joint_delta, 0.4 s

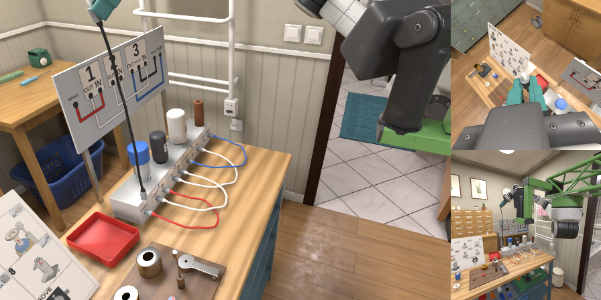R joints 40 109 -63 91 105 -69 9, 944 135 592, 44 56 -70, 78 -62 0, 14. Torso joints 454. Base. Camera 519 604 712, 30 -75 -58, -93 -37 0

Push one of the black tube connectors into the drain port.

R505499501510499502505486 B500500500
